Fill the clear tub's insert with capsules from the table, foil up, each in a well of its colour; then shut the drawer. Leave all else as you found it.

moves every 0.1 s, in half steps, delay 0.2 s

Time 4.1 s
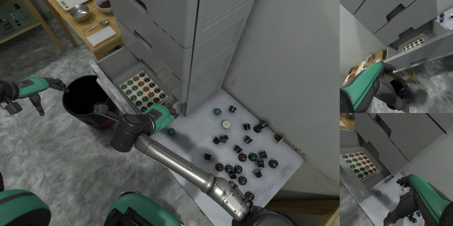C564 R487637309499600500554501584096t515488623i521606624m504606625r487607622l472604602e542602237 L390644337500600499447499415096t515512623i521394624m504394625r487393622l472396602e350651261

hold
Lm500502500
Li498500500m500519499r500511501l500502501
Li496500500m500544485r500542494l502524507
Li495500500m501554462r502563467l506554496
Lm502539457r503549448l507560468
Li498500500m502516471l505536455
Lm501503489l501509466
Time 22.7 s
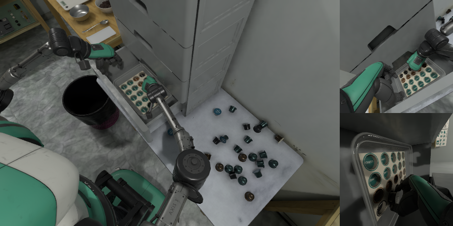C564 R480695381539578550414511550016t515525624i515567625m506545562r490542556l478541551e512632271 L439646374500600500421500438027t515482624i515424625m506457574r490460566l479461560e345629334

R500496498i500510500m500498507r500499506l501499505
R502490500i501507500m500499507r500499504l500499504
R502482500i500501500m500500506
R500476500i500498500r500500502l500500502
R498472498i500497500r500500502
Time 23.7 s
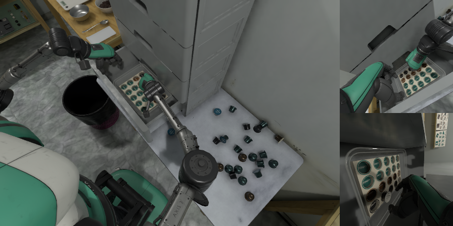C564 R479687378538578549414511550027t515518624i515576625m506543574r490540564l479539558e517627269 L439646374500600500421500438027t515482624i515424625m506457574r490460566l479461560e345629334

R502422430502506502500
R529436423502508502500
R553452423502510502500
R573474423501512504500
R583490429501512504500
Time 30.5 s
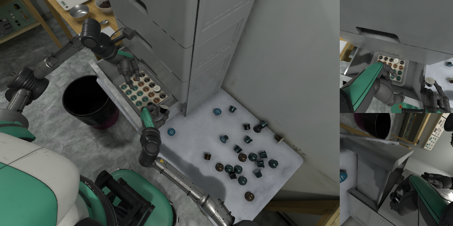C564 R488658333561535571421515560013t515528624i515566625m507545562r490543556l478541551e542636228 L464640353525579445482448417032t515485624i515421625m506457574r490460566l479461560e374630347

R440472524508492485500 L508500483490488499500
R457478518505494491500e478494545 L506502487492492499500
R476486511505496495500e488492527 L503500490494496499500
R491494505
hold
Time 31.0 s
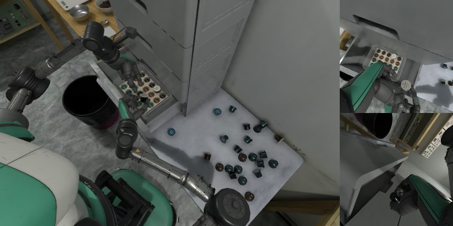C564 R472649340560521577420522556013t515528624i515566625m507545562r490543556l478541551e534637246 L467640349532574440490440421032t515485624i515421625m506457574r490460566l479461560e375630347

hold
hold
R500500500 L508514489t500498500i500501500
L515528478498498500500t500493500i500505500m500500499r500500499l500500499
L515530476t500498500i500502500m500499500r499500500
L513524480498498498500t500497500i500502500m500500499
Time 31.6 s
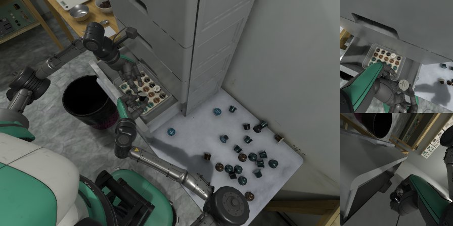C564 R472649341559520578420522556013t515528624i515566625m507545562r490543556l478541551e533636247 L468641348532573440490439421031t515485624i515421625m506457574r490460566l479461560e375630347

L508516485t500493499i500507499m500500498r500500499l500500499
L503508490t500496500i500505500m500500501r500500501l500500501
L503504496t500492500i500508500m500500501r500500501
Rt500507498i501493498 Lt500491501i500510501
Rt500503499i500497499 L500500500t500499500i500501500l501500500
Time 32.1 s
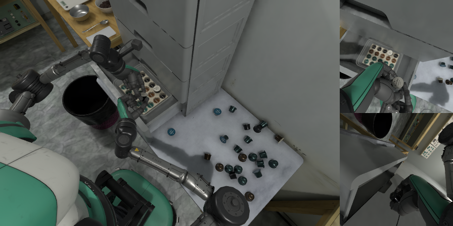C564 R472649341559520578420522556013t515528624i515566625m507545562r490543556l478541551e533636247 L471647343533572439491438422020t515477624i515428625m506456573r490460565l478461559e375634346

Rt500499500i500501500 Lt501498498i501504498m500500498r500500498l501500498
Ri500502500 Lt501493497i501508497m500500497r500500497l501500497
Rt500498500i500502500 Lm500500497r500500497
Rt500498500i500502500 Lt501491498i501509498m500500497r500500497l501500497
Rt500495500i500505500m500499502r500499501l500499501 Lm500500497r500500497
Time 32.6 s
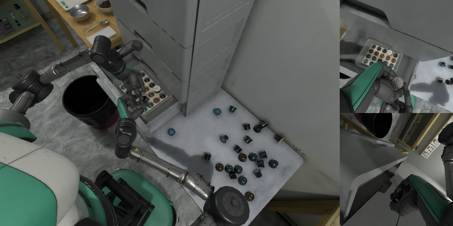C564 R472649341559520578420522556015t515526624i515567625m507545562r490543556l478541551e533636247 L471647343533572439491438422013t515473623i516432625m506456572r490460565l479461558e376634346

Rm500499505r500499502l501498503 Lt500491498m500500497r500500497l500500498
Rm500500506r500498506l501498505 Lm500500497r500500497l500500498
Rm500500506r500499504 Li501509498m500500497l500500498
Rm500500506r500499506 Lm500500497r500499497l500499498
Rm500499505r500499505l500500502
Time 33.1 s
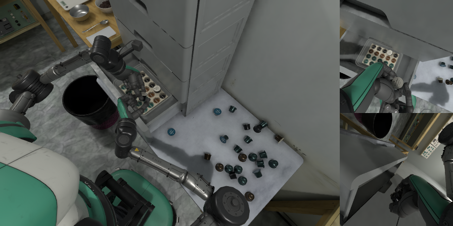C564 R472649341559520578420522556022t515521624i515572625m507544567r490542559l479539554e533636247 L471647343533572439491438422012t515472623i516433625m506456567r490460560l479461554e376634346

Lm500499498l500499498
Rl500500502
Rr500500501 L500498500m500499498r500499499l500499499
R495498493l500500502 L497494504
R490496486 L495488509
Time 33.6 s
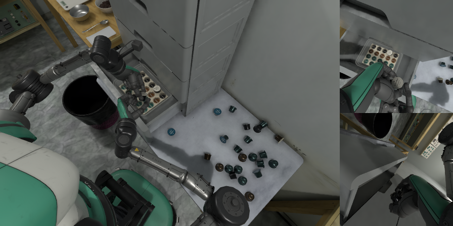C564 R472649341559520578420522556022t515521624i515573625m507543574r490540566l478539558e533636247 L471647343533572439491438422013t515472623i516433625m506455564r490459557l478459551e376634346

R483494477 L490480517r499498499l500499500
R480492473 L487478524
R485494480 L489502533508496499500
L494536542519492497500
L495560550525492495500
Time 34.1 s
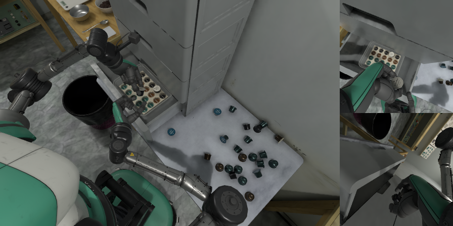C564 R468648336559520578420522555022t515521624i515573625m507543574r490540566l478539560e533637248 L469643348534572440491439421013t515472623i516433625m506455562r490457556l478458551e375632346

L494570558529490494500
L494574560531488492500
L494574558533488492500
L496574558533488494500
L496576560531488494500
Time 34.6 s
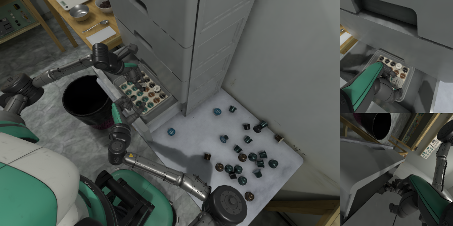C564 R468648336559520578420522556022t515521624i515573625m507543574r490540566l478539560e533638248 L468661363542583462496460408013t515472623i516433625m506455562r489457556l478458551e366635343

L497576562531488494500e484516486
L500572561531488494500
L508562558529490494500
L515554551525492495500
L520540543519494497500
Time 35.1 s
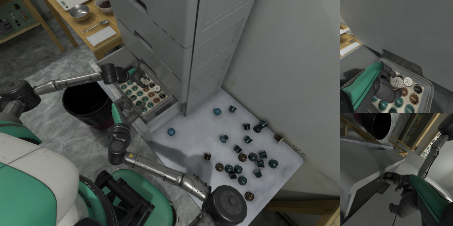C564 R468648336559520578420522556022t515521624i515573625m507543574r490540566l478539560e533637248 L467681381548587491504487401013t515472623i516433625m506455562r489457556l478458551e362639339

L520526531514496498500t502491498
L514512518
L505504507504498499500
hold
hold
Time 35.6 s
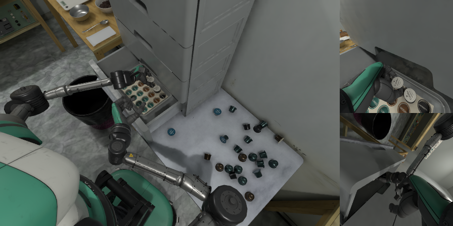C564 R468648336559520578420522556022t515521624i515573625m507543574r490540566l478539560e533638248 L471689390549587503507500400013t516472623i516433625m506455562r489457556l478458551e367645338

hold
R509500495497504504500 L502514500500504500500
R517502490495506509500 L502524502500510500500
R524504487492508513500 L502522502498510500500
R528504486492508515500 L500514500
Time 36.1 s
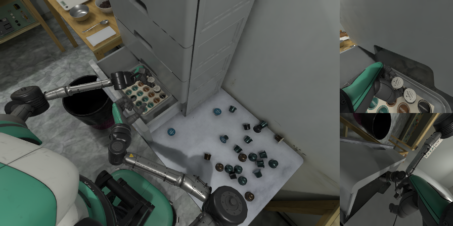C564 R469648335560523576420521557022t515521624i515573625m507543574r490540566l478539560e533638247 L472691390550587503506500400013t516472623i516433625m506455562r489457556l478458551e367646338

R533506482492510517500 L500512500500502500500
R537506481492512517500 L500512500t500494499i501507499
R539506481489512519500 L500510498t500498500i500502500
R539506483489512519500 L500508498t500501500i500499500
R539506483489512519500 L500504500t500501500
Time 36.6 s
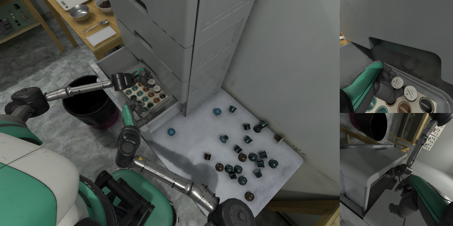C564 R478650330562537569423514562022t515521624i515573625m507543574r490540566l478539560e536638240 L472695390550587501502500400013t516472624i516432625m506455562r489457556l478458551e367647337

R539506481489512519500e519488464 Lt500502500i500498500
R539506481489512519500 Lt500502500i500498500
R541506481489512519500 Lt500506500i500495500m500501502r500501501l500501501
R539508481489512519500 L500498500t500506500m500501506r500501502l500500503
R539506481489512519500 L500494500t500505500i500497500r500502506l500501504
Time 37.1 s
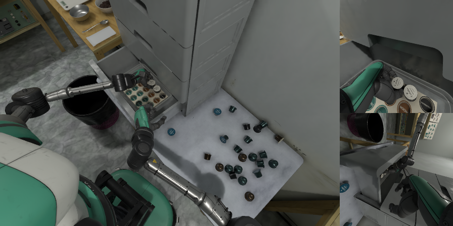C564 R488653325561555558428507569022t515521624i515573625m507543574r490540566l478539560e541636231 L472696390550587501502500400018t516475624i515429625m506455562r489457556l478458551e367647337

R541506481489512519500 L500488500t500503500i500498500m500500506r500501504l501502506
R541506479489512521500 L500482500m500500506r501503504l501502504
R539508479489512521500 L498476498r501502503l501500502
R539508479489512519500 L499474494m500500503r500501503l501500502e493486507
R541506479489512519500 L498478473503506505500
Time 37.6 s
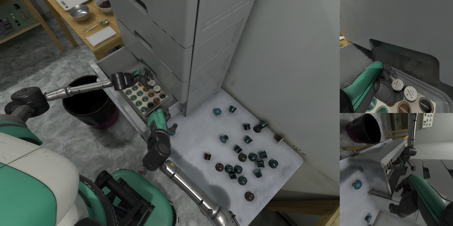C564 R499655319555570545436501577022t515521624i515573625m507543574r490540566l478539560e544633220 L472693390550587501502500400026t515481624i515425625m506456572r490461562l478460558e367646337

R541506479491512519500 L497480447507512511500
R541508477491512519500 L500474423510518517500r500499501l500501501
R541508477489512519500 L506464412511520522500r500499501
R541508477489510519500 L516454411511522524500t500501500r500499501
R539506479489510519500 L526448417511524524500
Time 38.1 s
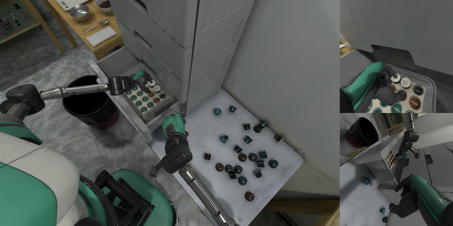C564 R509658313545583533445497583022t515521624i515573625m507543574r490540566l478539560e546629208 L471686378542591501492505400026t515481624i515424625m506456574r490461565l479461560e364644338

R541508479489512519500 L533446422511526526500e550492521
R541508477489512519500 L538444429511526526500e561490523
R541508477489512521500 L542444431511524526500e574490520
R541506477489512521500 L544446431511524526500t500502500i500498500
R541508477489512519500 L544454429511524526500
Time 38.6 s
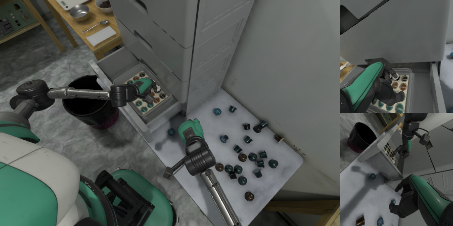C564 R518660307534592522453496588022t515521624i515573625m507543574r490540566l478539560e546625198 L477674359524597504471511405027t515482624i515424625m506456574r490460566l478461560e374642342

R541508479489512519500 L546462430511524526500
R541508479489512519500 L548476430511524526500
R541510479489512519500 L548494432511524524500
R539510479491510519500 L545522436511524524500e574492488
R537508481492510517500 L541546439513524524500
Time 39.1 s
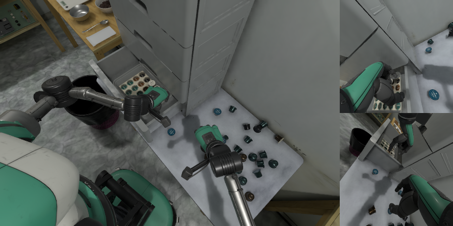C564 R530663300516598509465497594022t515521624i515573625m507543574r490540566l478539560e545621192 L490663338500599512446510416029t515484624i515423625m506456574r490460566l478461560e397640344

R532506484492510513500 L533570448511524524500
R528504486492508511500 L526584457509524521500
R522504487494506511500 L516588470509520519500
R517504490495504509500 L509580479508518515500
L504566486504514513500e510510489
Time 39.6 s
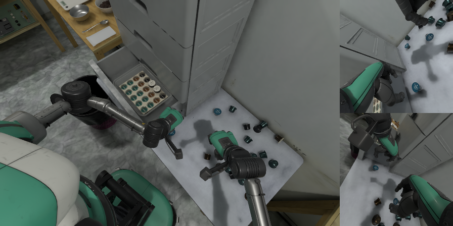C564 R538665295503600501473500596022t515521624i515573625m507543574r490540566l478539560e544619188 L498679325482595524428504431029t515484624i515423625m506456574r490460566l478461560e414641338

R502500500 L503550492503510508500
L501526496503506505500
L498510498
hold
L500500500
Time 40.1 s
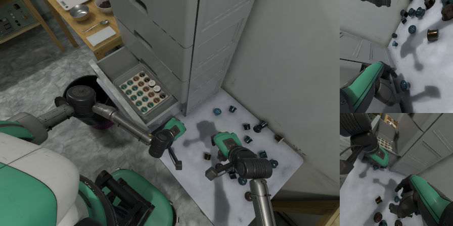C564 R540665294500600499474501597022t515521624i515573625m507543574r490540566l478539560e544619188 L499693322476592531421500438029t515484624i515423625m506456574r490460566l478461560e417644335

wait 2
R503504506502504502500t501495500i500505500 L497516504
R506508513501508506500 L495534509
R509512519501512508500t500496500 L492542513498500500500
R511512526503514508500 L494538513
R512514530503516510500e504510517 L495528509
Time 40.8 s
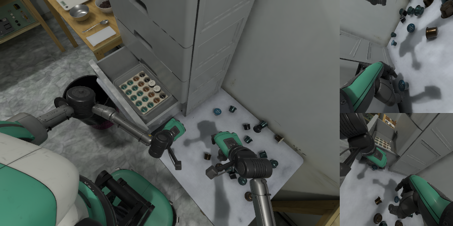C564 R540666295498600500476500597026t515519624i515575625m507543574r490540566l478539560e545620189 L499695323476592530421500438029t515484624i515423625m506456574r490460566l478461560e416645335

R514516532503518510500e505508521 L495518505t500497500i500502500
R513518534505518511500 L498510502t500492500i500507500
R515518534504518513500 Lt500488500i500511500
R515518534504518513500 Lt500490500i500511500
R516518532503518510500 L500498500
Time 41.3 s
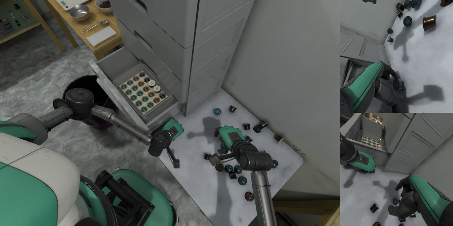C564 R543671303488599503492496600029t515516624i515578625m507543574r490540566l478539560e546623195 L497703325476593530421500438025t515481624i515425625m506456574r490460566l478461560e413648335

R514518532503518510500 Lt500499499i500502499r500500499l500500499
R513518534504518513500 Lt500495498i501506498m500500497r500500497l501500497
R513518534504520513500 L500488500t500493498i501507498
R515520534502520512500 L500476500t501491498i501508498m500500497r500500497l501499497e503486506
R516520532503518510500 L500464500m500500497r500500497l501499497
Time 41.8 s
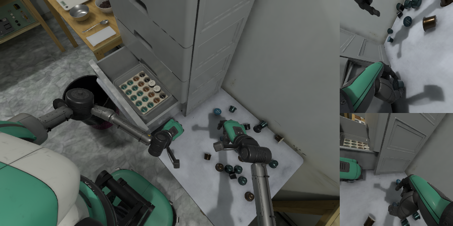C564 R547676313477597509509493599029t515516624i515578625m507543574r490540566l478539560e546628201 L497703325477593530421500438014t515474624i515433625m507456573r490460565l479461559e413648335

R514520532505518511500 L498454500i501508498m500500497r500500497
R514520532504518513500 L499436496500494502500i501509498m500500497r500500497l500500498
R513518534504518513500 L501420494502488502500t501491498m500500497r500499497l500500498
R513518534505520511500 L499404496501484504500m500500497l500500498e530468504
R515518534503520510500 L492394503499480504500i501509498m500500497r500499498l500499498e529462506
